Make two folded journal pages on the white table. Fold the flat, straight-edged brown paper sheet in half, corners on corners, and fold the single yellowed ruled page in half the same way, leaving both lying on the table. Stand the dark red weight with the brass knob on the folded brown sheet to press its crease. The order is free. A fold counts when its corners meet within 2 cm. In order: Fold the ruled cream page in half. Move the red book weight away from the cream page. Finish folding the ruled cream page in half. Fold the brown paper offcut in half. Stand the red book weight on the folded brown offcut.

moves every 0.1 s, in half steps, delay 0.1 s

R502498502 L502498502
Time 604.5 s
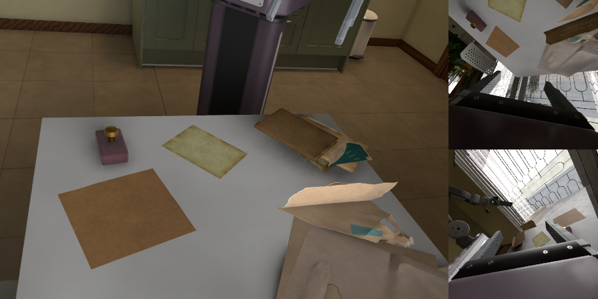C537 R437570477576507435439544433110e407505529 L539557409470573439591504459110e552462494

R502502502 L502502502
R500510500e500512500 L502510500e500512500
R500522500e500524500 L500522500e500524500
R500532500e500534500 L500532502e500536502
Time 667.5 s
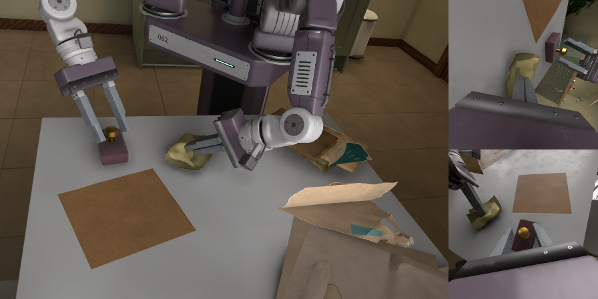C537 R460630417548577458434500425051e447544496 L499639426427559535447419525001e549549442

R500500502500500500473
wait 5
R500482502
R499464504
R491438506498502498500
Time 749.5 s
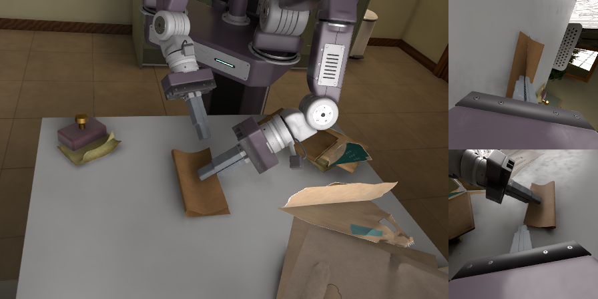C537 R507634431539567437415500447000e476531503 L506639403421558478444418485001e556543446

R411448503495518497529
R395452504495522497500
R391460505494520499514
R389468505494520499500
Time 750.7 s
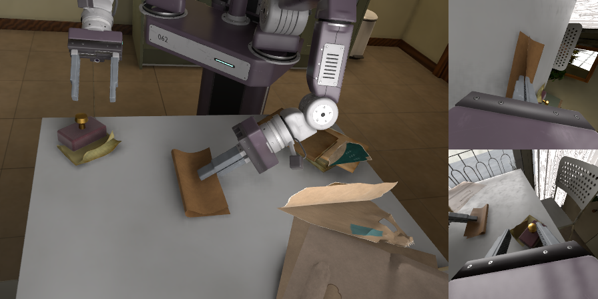C537 R444620433513557419401500484065e449525515 L506639403422558478444419485001e557542446

hold
hold
R500498502500502500500
hold
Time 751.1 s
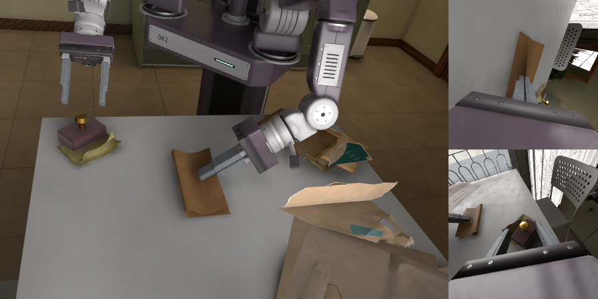C537 R440623433511557419401500486065e446527513 L506639403422558478444419485001e557542446

hold
R500508488
R499518472
R500524465
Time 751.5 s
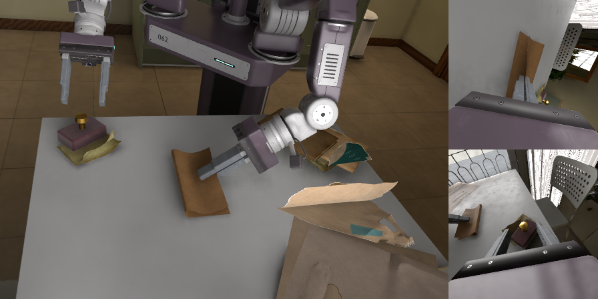C537 R440623432511557419401500487065e446527513 L506639403422558478444419485001e556542446

R503522469500500500485
R502516477
R501512484
R501506492
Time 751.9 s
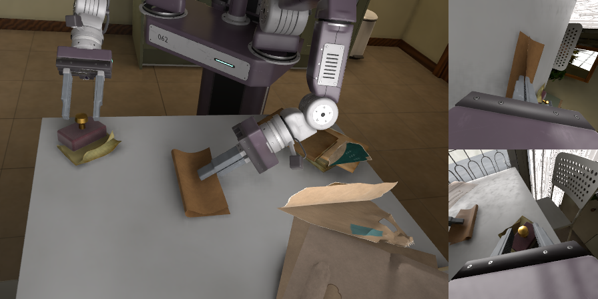C537 R441628425511557419401500486050e446532507 L506639403422558478444419485001e557542446

hold
hold
R500498502500500500460
R500498502500500500460
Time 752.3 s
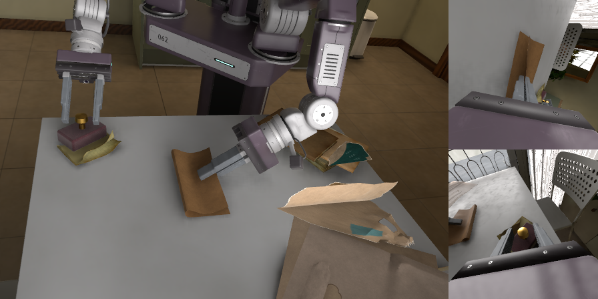C537 R441629424511557419401500486050e446533506 L506639403422558478444419485001e557542446

R500498502500500500460
R498498502500500500473
hold
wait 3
R498476502
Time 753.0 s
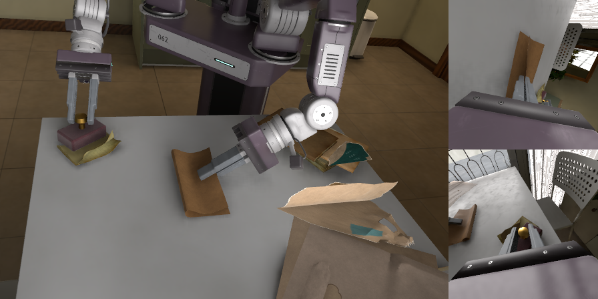C537 R441629424511558419401500486027e446533506 L506639403422558478444418485001e557542446

R500452500498498500500
R509424494496494501500
R521412492496488501500
R540432485496476499500
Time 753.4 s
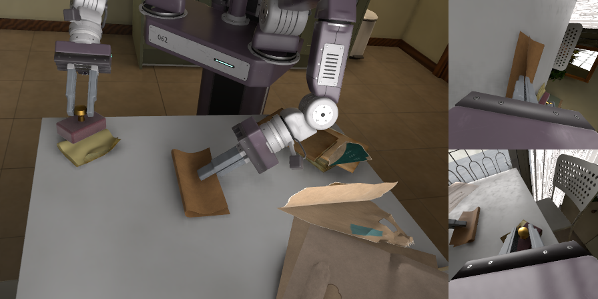C537 R441622424513558420401500484027e448529510 L506639403422558478444419485001e557542447

R557464476496466499500
R568486472496462501500
R572490471496462501500
R574492473498462498500
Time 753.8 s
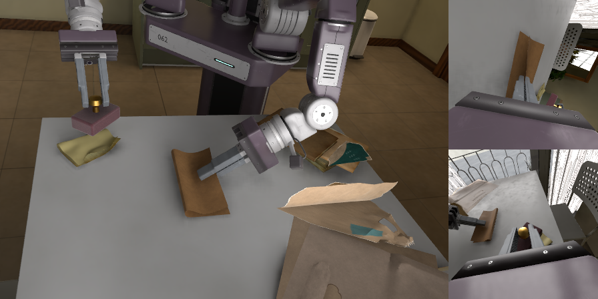C537 R452614419530558424407500463027e449528510 L506639403422558478444419485001e557542447

R575492475498460498500
R573492475496460501500
R572494473496462501500
R575496465498462498500
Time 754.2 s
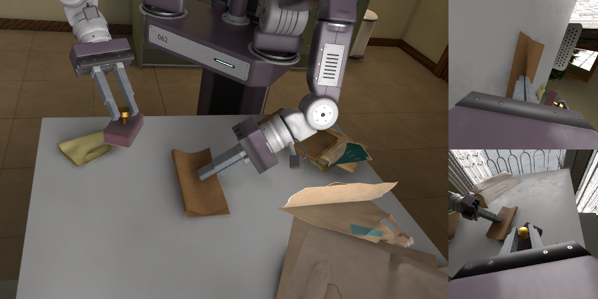C537 R468615414551558436422501438027e450534503 L506639403422558478444419485001e557542447

R580498458498462498500
R583500453496462499500
R581500453496464499500
R565498462498470498500
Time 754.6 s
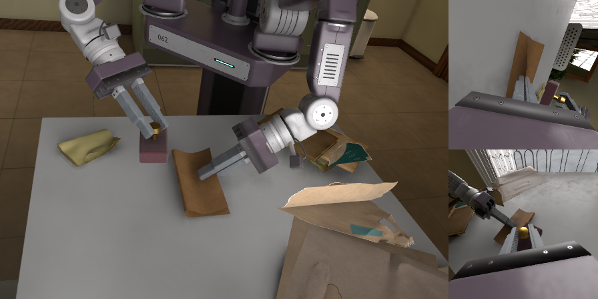C537 R485616405567558453443501418027e453548492 L506639403422558478444419485001e557542447

R546496474498480498500
R522494488496490499500
R508492497
hold
